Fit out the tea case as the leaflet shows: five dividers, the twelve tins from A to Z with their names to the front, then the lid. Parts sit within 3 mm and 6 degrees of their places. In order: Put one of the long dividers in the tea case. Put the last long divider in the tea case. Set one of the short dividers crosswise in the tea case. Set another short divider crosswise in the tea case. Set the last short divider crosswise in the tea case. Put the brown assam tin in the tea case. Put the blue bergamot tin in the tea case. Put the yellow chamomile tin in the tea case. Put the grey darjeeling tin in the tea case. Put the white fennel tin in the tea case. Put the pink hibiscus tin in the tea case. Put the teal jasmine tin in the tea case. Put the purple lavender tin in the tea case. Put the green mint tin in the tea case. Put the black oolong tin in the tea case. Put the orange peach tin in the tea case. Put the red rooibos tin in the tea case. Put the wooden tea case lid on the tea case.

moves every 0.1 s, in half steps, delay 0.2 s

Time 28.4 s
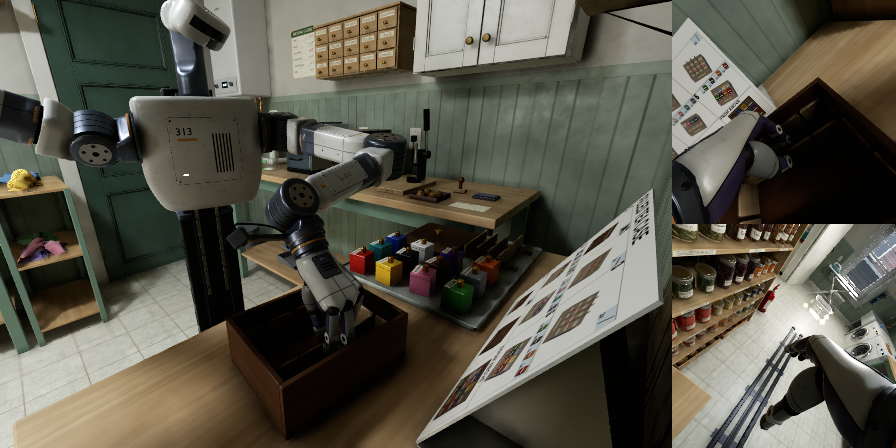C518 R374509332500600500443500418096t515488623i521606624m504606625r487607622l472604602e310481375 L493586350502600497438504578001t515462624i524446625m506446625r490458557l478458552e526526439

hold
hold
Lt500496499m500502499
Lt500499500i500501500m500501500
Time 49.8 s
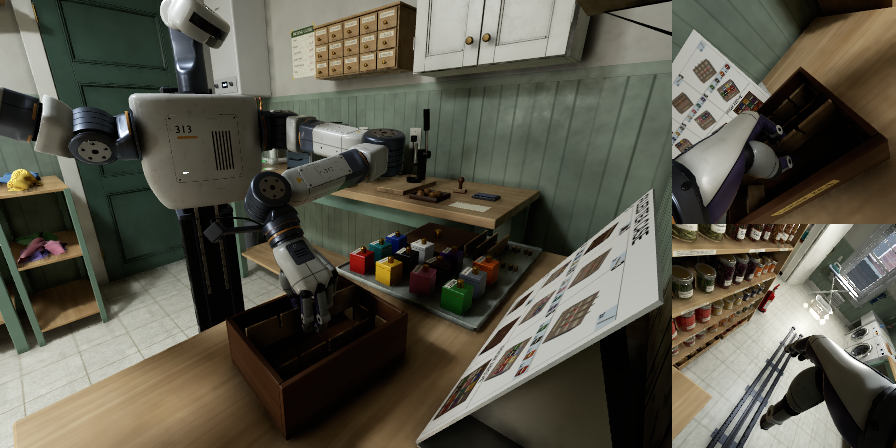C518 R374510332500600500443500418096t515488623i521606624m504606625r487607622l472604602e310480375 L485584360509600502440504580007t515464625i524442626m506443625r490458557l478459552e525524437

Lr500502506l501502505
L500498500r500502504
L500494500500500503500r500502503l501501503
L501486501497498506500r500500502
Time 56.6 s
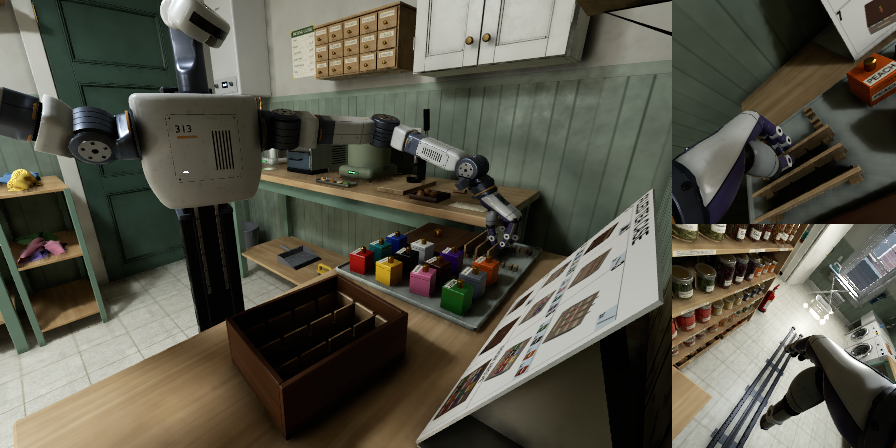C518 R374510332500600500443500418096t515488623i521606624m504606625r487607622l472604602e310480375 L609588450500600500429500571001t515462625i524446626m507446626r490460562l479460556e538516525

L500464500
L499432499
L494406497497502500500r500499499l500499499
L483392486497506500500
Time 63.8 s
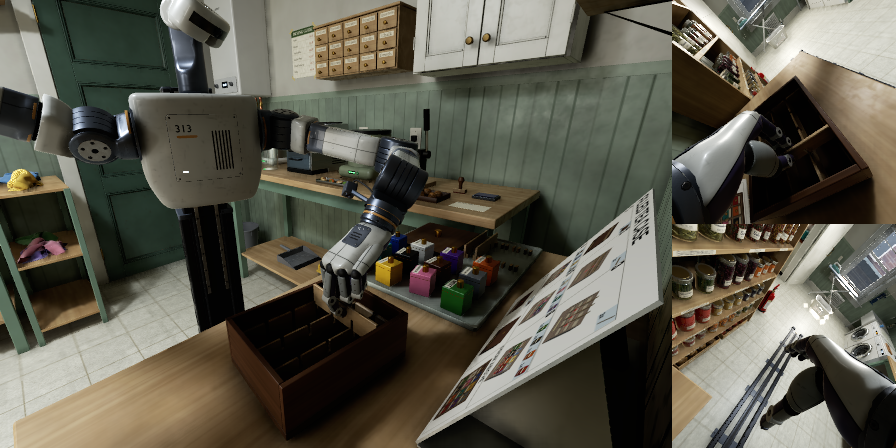C518 R374510332500600500443500418096t515488623i521606624m504606625r487607622l472604602e310480375 L499578363497600496577505563001t516462625i524446626m506446626r490458558l478459553e536529457

L500512500
L500514500
L500512500
L500512500
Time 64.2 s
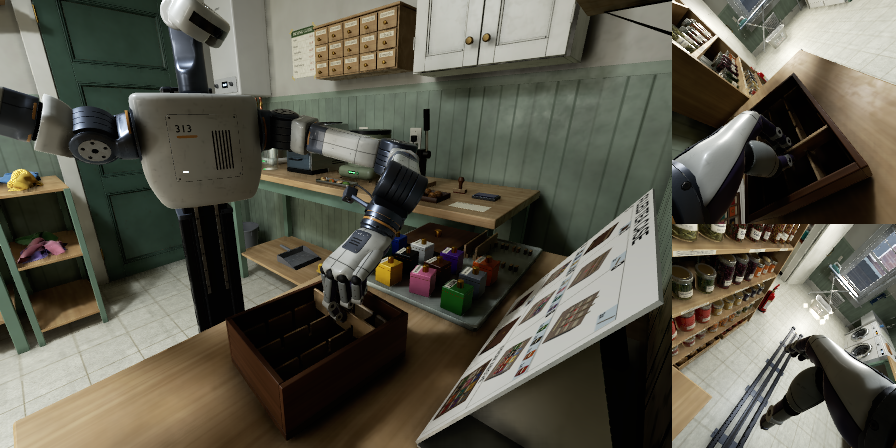C518 R374510332500600500443500418096t515488623i521606624m504606625r487607622l472604602e310480375 L499580363497600496577505564001t516462625i524446626m506446626r490458558l478459553e536531457

L500512500
L500512500
L500512500
L500512500
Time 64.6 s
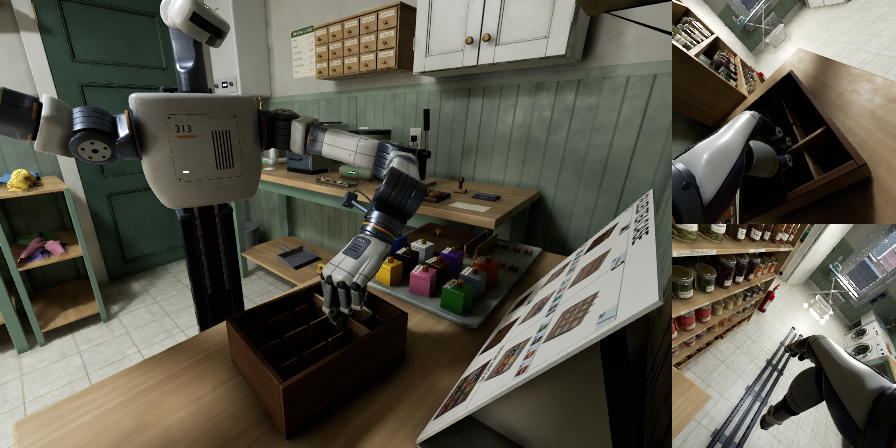C518 R374510332500600500443500418096t515488623i521606624m504606625r487607622l472604602e310480375 L499583363497600496577505564001t516462625i524446626m506446626r490458558l478459553e536532457

L500512500
L500510500t501490497
L500512500
L500510500
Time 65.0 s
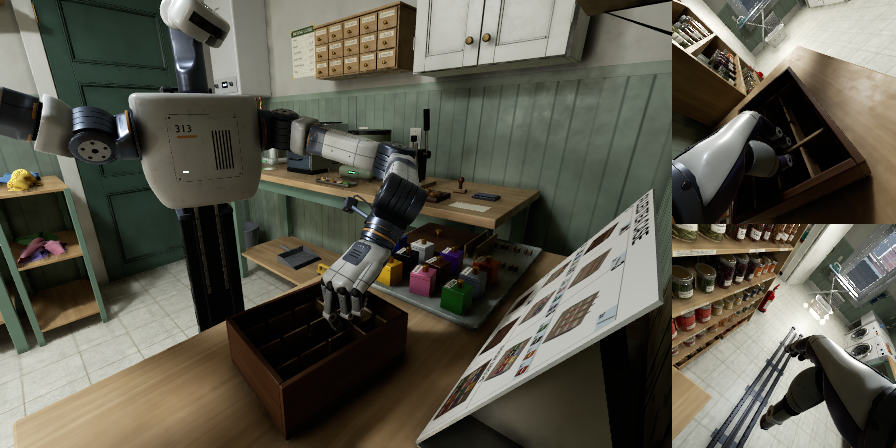C518 R374510332500600500443500418096t515488623i521606624m504606625r487607622l472604602e310480375 L499585363497600496577505564001t516462625i524446626m506446626r490458558l478459553e535533457

hold
hold
hold
L501500499
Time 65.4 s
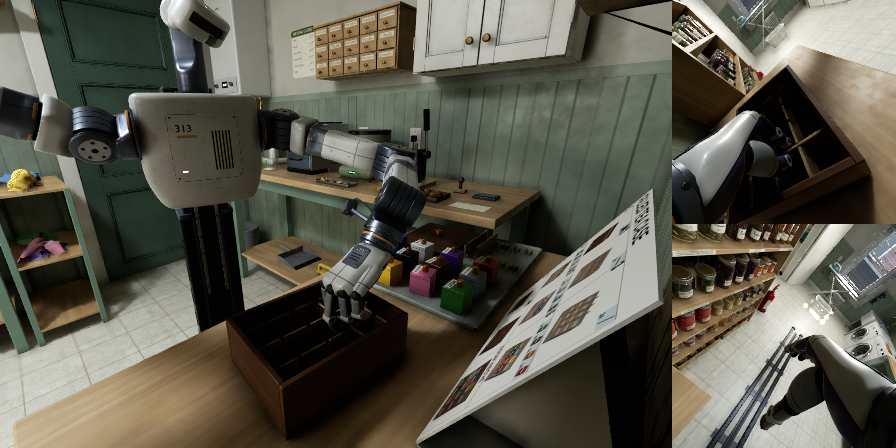C518 R373509332500600500443500418096t515488623i521606624m504606625r487607622l472604602e310480375 L499586363497600496577505564001t515462625i524446626m506446626r490458558l478459553e535534457

hold
hold
L500502500
L500500500
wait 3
Lt501493498i499505498m500503499
Lt500498500i500501500m500501500
Lt500501500i500499500m500499500
Lt500503500i500495501m500497500
Lt500505499i500493500m500494499
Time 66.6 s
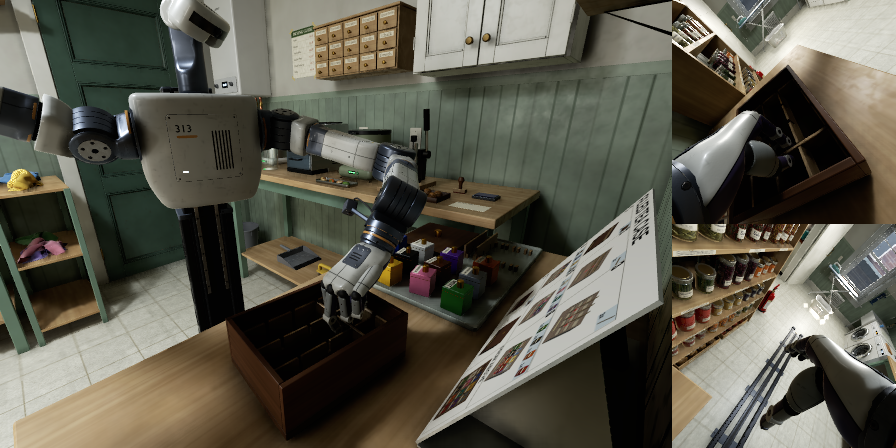C518 R374509332500600500443500418096t515488623i521606624m504606625r487607622l472604602e310480375 L499585363497600496577505564003t515463625i524446627m506445626r490458558l478459553e535533457

Lt500506499i499491499m500493499r500501504l500501503
Lt500503499i500496498m500496499l500501504
Li500499499m500499500l500501503
L500496500t500499500r500500502l500500502
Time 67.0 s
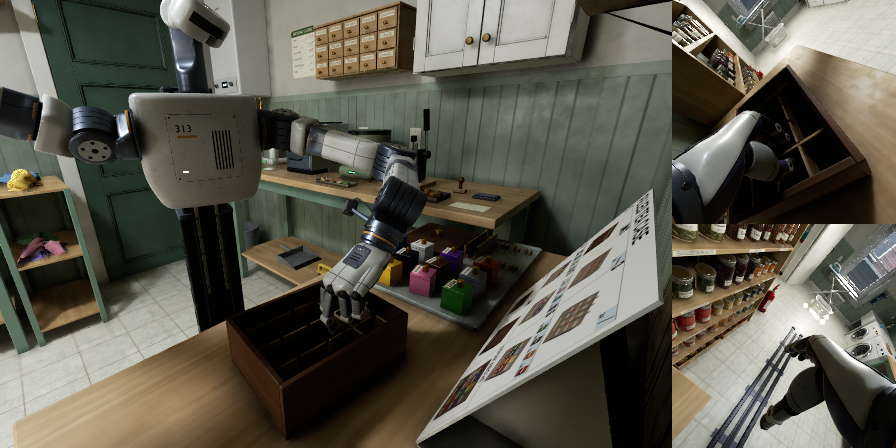C518 R374510332500600500443500418096t515488623i521606624m504606625r487607622l472604602e310480375 L499586363497600496577505564015t515468624i523438626m506439625r490459561l478460555e535533457

L500480500i500501500r500500502l500500502
L499458501r500500502
L500424503r500500502l501500502
L507408507500496500500r500500502
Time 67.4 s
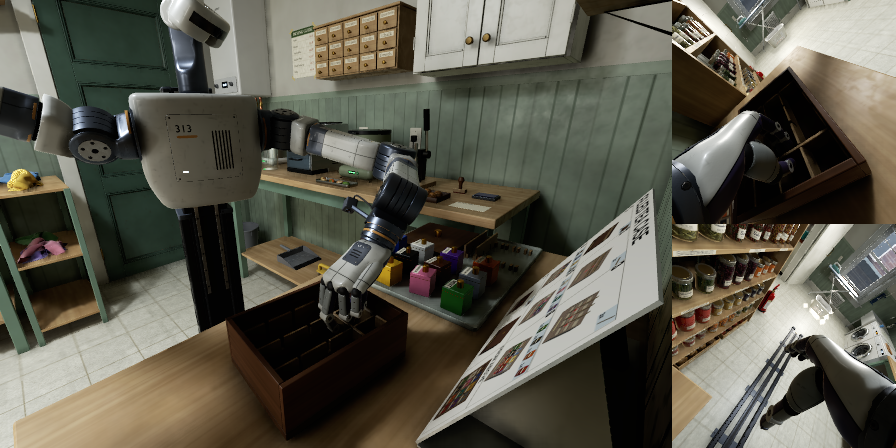C518 R374510332500600500443500418096t515488623i521606624m504606625r487607622l472604602e310480375 L499582363497600496577505564014t515468624i524439625m506439625r490459563l478460558e536532457

L522420518500490500500
L538450533501482501500t500501500i500499500m500499500r500501501l500501501e522468543
L559478554501474501500r500501501
L575492566501466501500
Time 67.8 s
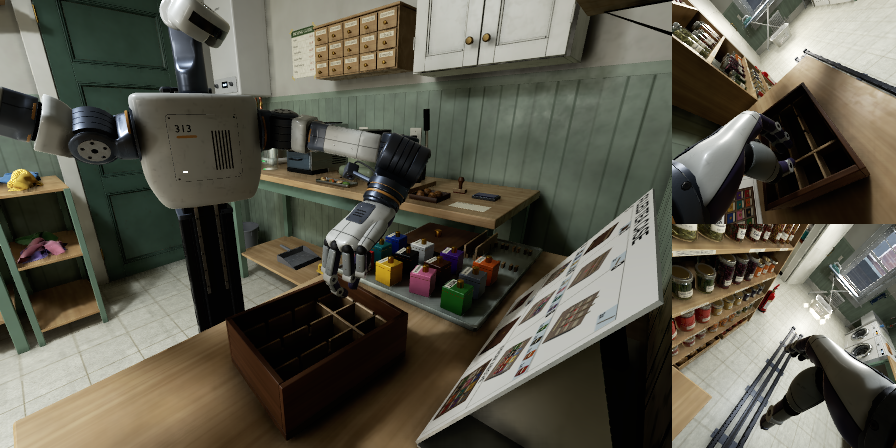C518 R373510332500600500443500418096t515488623i521606624m504606625r487607622l472604602e310480375 L503567366497600496573505568014t515468624i524439625m506439625r490459565l479461559e539525462

L584500574503462500500
L587502577503460500500
L588502579501460501500
L587500580501460501500e504482606
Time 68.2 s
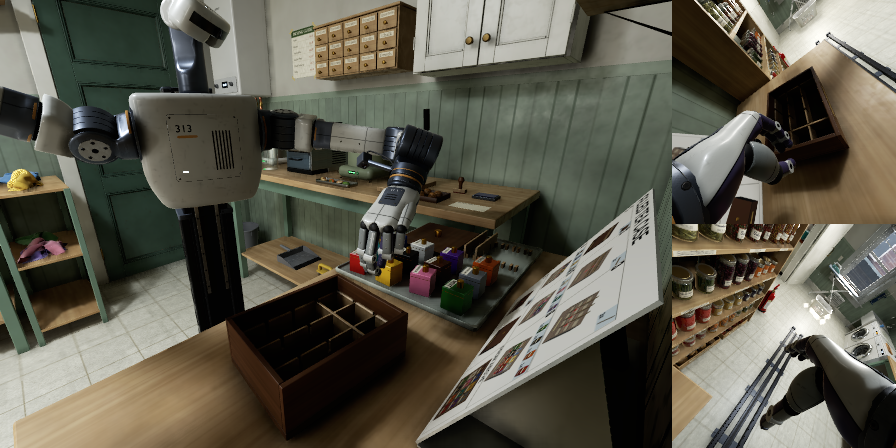C518 R374509332500600500443500418096t515488623i521606624m504606625r487607622l472604602e310480375 L519566381498600497553504585015t515468624i524438625m506438625r490460566l478461560e544523482

L588500581501458499500e498478600
L590500580501458499500e492476598
L588500579503460500500
L590500580501460501500
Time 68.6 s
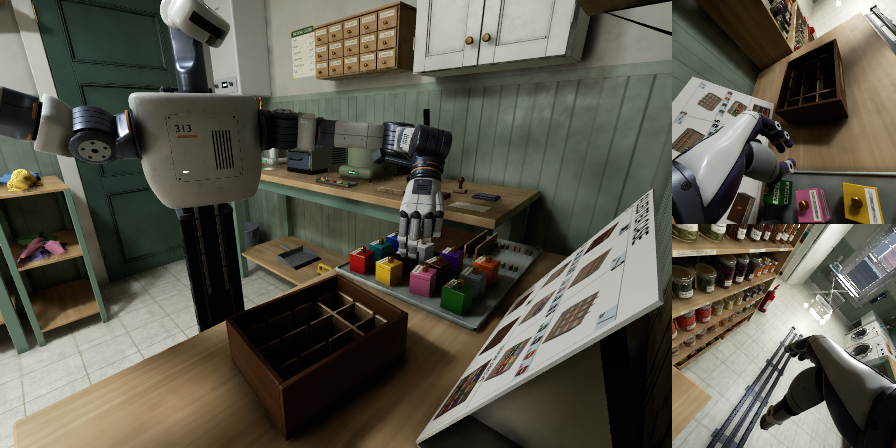C518 R374510332500600500443500418096t515488623i521606624m504606625r487607622l472604602e310480375 L537566397499600496526504596015t515468624i524438625m506438625r490460566l478461560e544519503

L591500578501458501500
L591500578501458499500
L590500580503458500500
L588500579503460500500
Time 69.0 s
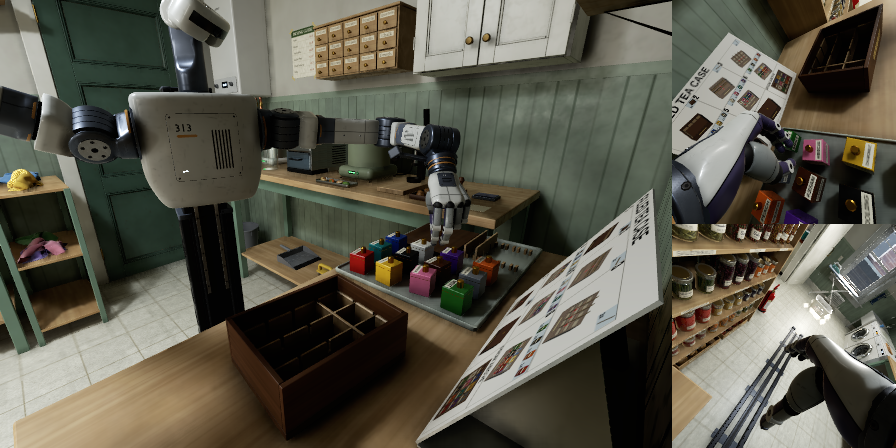C518 R374510332500600500443500418096t515488623i521606624m504606625r487607622l472604602e310480375 L556566413499600497497503600015t515468624i524438625m506438625r490460566l478461560e540515518

L590500580503458500500
L590500580501458499500
L590500580501458499500
L590502580501460499500
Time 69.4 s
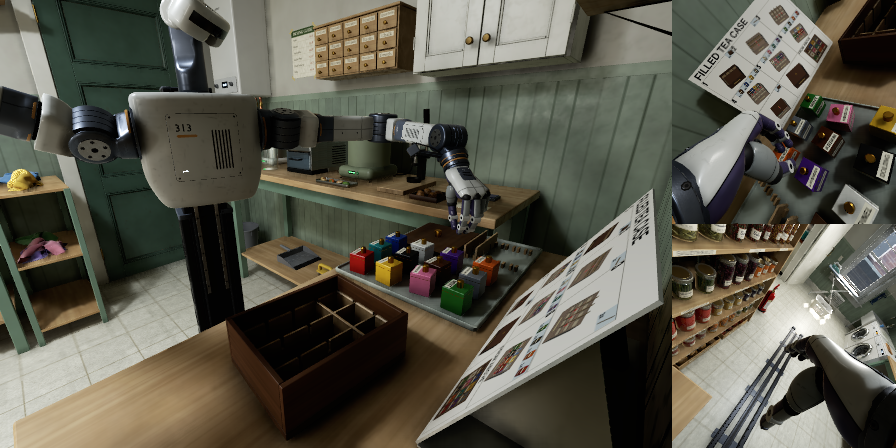C518 R374510332500600500443500418096t515488623i521606624m504606625r487607622l472604602e310480375 L574566429499600498469501595015t515468624i524438625m506438625r490460566l478461560e536512528

L588510579503460500500
L588520579503460500500
L581536572500462500500
L571546562500466500500
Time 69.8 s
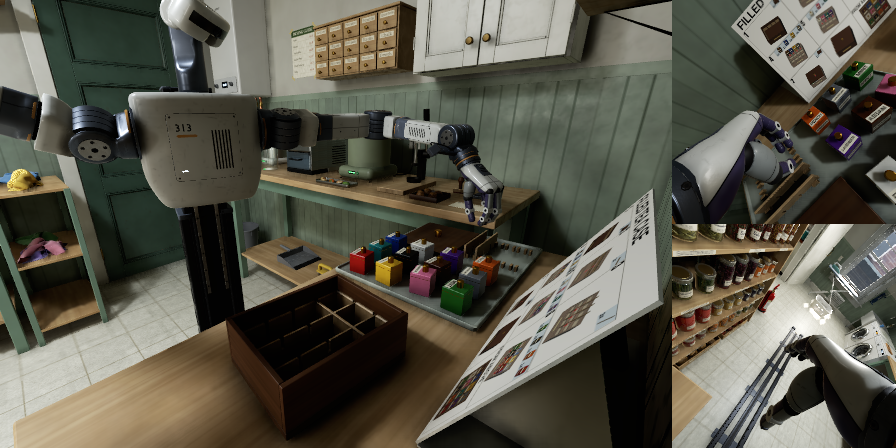C518 R373510332500600500443500418096t515488623i521606624m504606625r487607622l472604602e310480375 L592568445500600499443500582015t515468624i524438625m506438625r490460566l478461560e533510533

L552552547501476499500
L533550529501486499500
L514538514501492499500
L504524504
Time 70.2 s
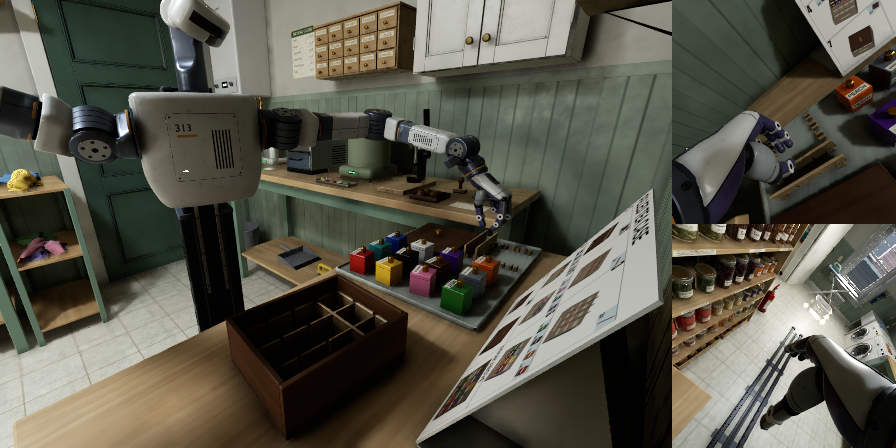C518 R374509332500600500443500418096t515488623i521606624m504606625r487607622l472604602e310480375 L603577455500600499430500571015t515468624i524438625m506438625r490460566l478461560e534511533

L500510500
hold
hold
hold
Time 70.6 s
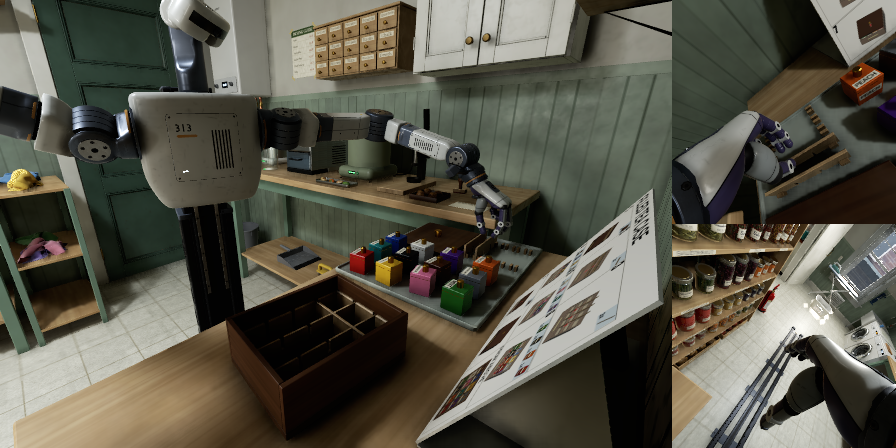C518 R374510332500600500443500418096t515488623i521606624m504606625r487607622l472604602e310480375 L604580455500600500428500570015t515468624i524438625m506438625r490460566l478461560e534511532

hold
L500506500e499512501
L500514500
L499526499
L499532499t500495500i500505500m500505500
L499532501
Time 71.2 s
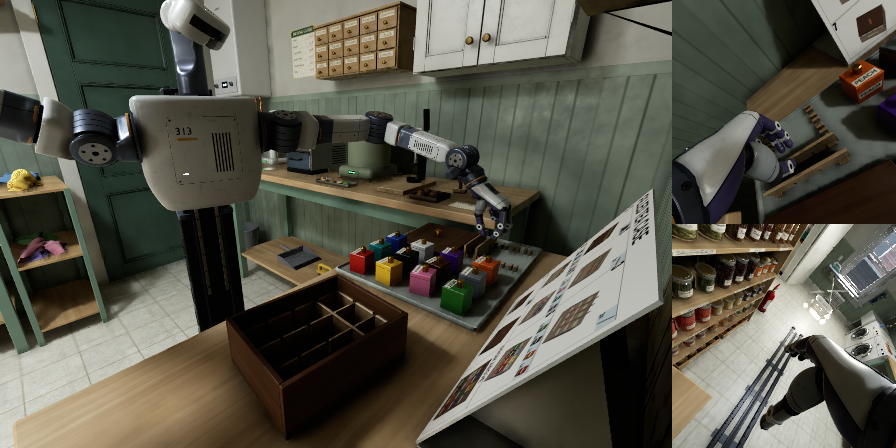C518 R374509332500600500443500418096t515488623i521606624m504606625r487607622l472604602e310481375 L604583455500600500428500570015t515468624i524438625m506438625r490460566l478461560e534513532

L500522500t500495500i500506500m500505500
L500512500t500496500i500506500m500505500
Lt500496500i500506500m500505500
Lt500499500i500505500m500506500
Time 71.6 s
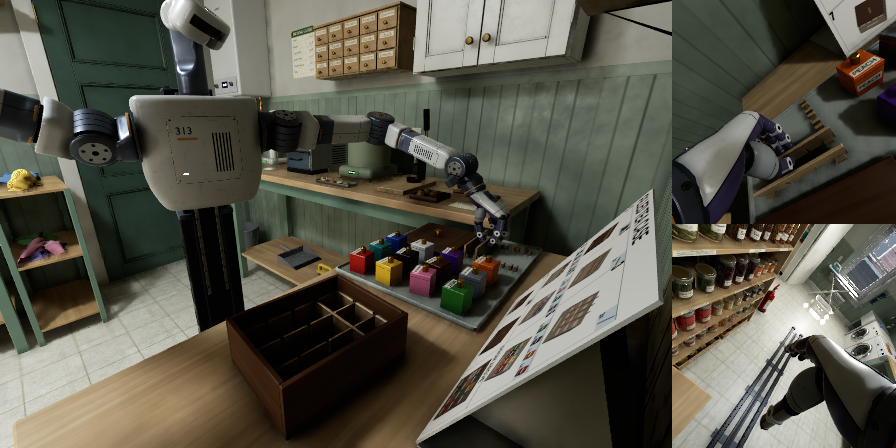C518 R374509332500600500443500418096t515488623i521606624m504606625r487607622l472604602e310481375 L603588455500600500429500570004t515463624i524444626m506444626r490460566l478461560e535514531

Lt500496499i499502499m500501499
Lt501491497i499503498m500502498r500500497l501500497
Li499502498m500501498
Lt501490497i499505498m500505498r500500497
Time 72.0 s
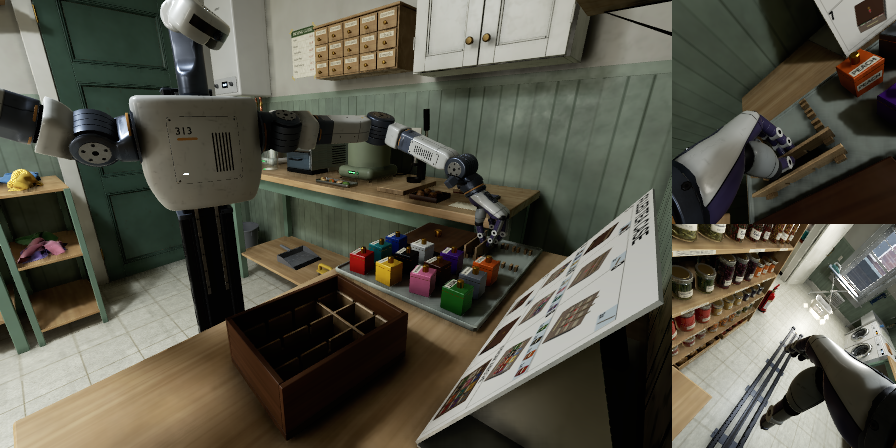C518 R374510332500600500443500418096t515488623i521606624m504606625r487607622l472604602e310481375 L603588455500600500428500570002t515463625i524446626m506446626r490460565l479461559e535514531

L500490500r500500497l501500497
L500476500r500500497
L500448500
L499418499r500499498l500499498
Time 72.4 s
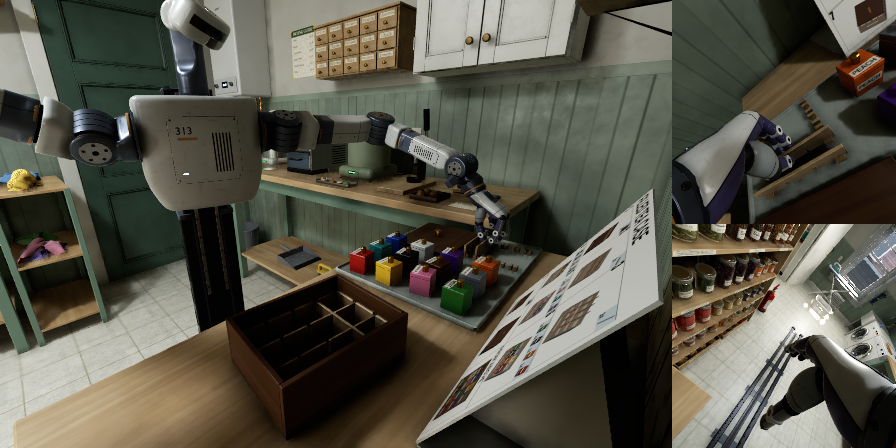C518 R374510332500600500443500418096t515488623i521606624m504606625r487607622l472604602e310481375 L603586455500600500428500570001t515462624i524446626m507446626r490460561l479461555e534513532

L490398490500504500500
L475394479500508500500
L455412463499516501500r499499498l500499499
L438442446499522501500
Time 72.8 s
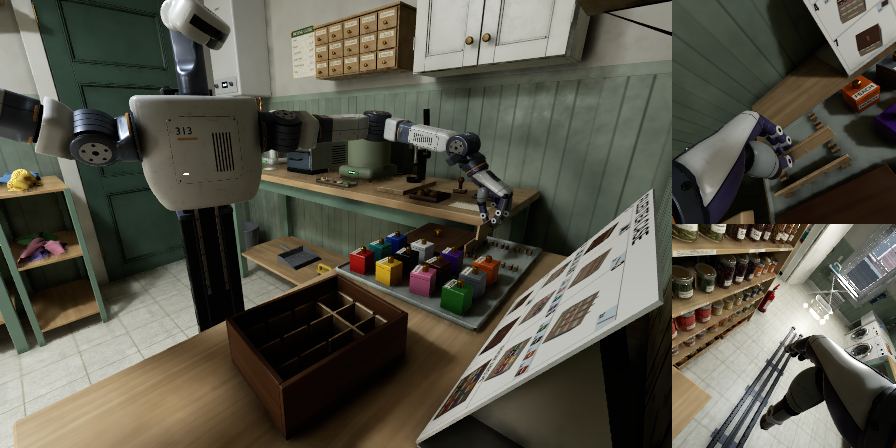C518 R374509332500600500443500418096t515488623i521606624m504606625r487607622l472604602e310481375 L601568453500600500430501572001t515462624i524446626m507446626r491460559l479460553e533511535

L422472431500528500500
L415490421500530500500
L410498420499532501500
L409502419499532501500
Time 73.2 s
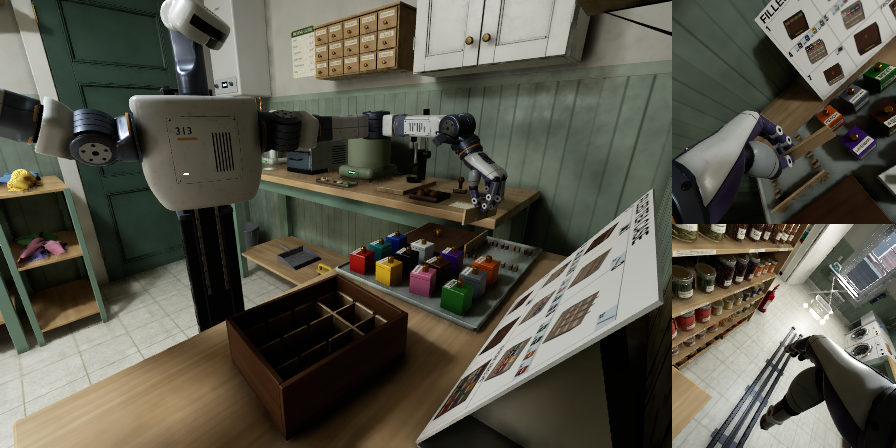C518 R374509332500600500443500418096t515488623i521606624m504606625r487607622l472604602e310481375 L587559441501600499444501583001t515462624i524446626m507446626r490459558l479459552e533511533

L406502419499532501500
L409500419497532500500
L409500419497532500500
L407500417499534501500
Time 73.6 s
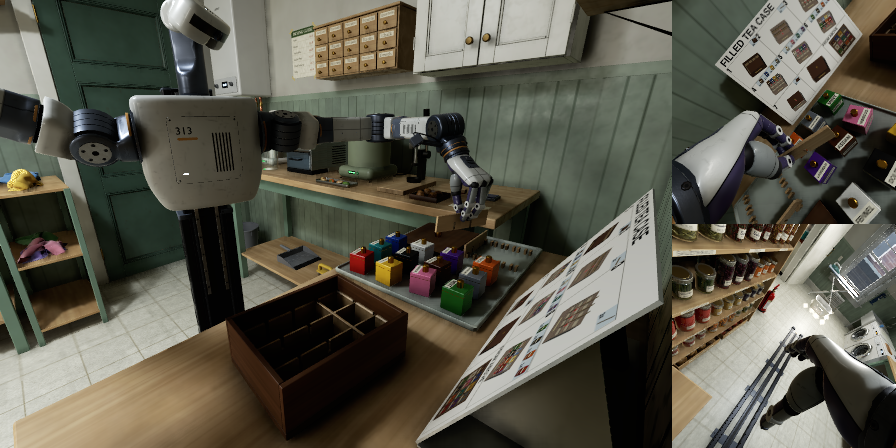C518 R374509332500600500443500418096t515488623i521606624m504606625r487607622l472604602e310481375 L568560424500600498464502593001t515462624i524446626m507446626r490459558l479459552e537514527

L407500417499532501500e524516440
L410500420497532500500
L408498420497532500500
L409500422499532501500
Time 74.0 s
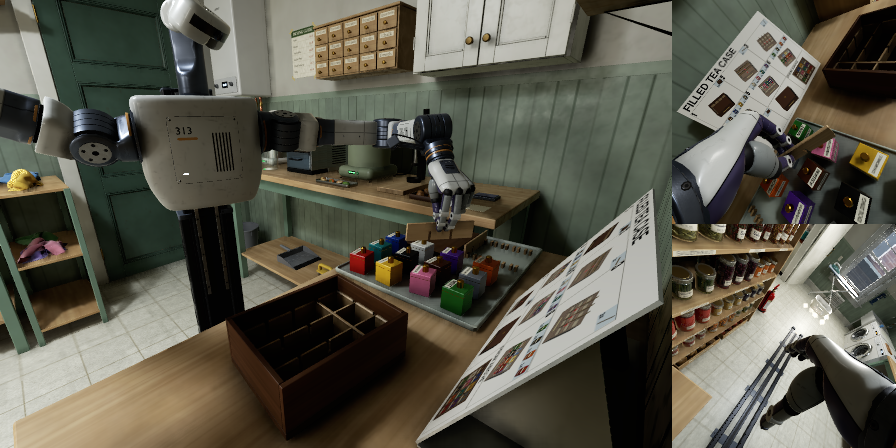C518 R374509332500600500443500418096t515488623i521606624m504606625r487607622l472604602e310481375 L549560408499600497486503599001t515462624i524446626m507446626r490459558l479459552e541518515

L407500417499532501500
L409500419497532500500
L409500419497532500500e506512409
L409500419497532500500e500512401
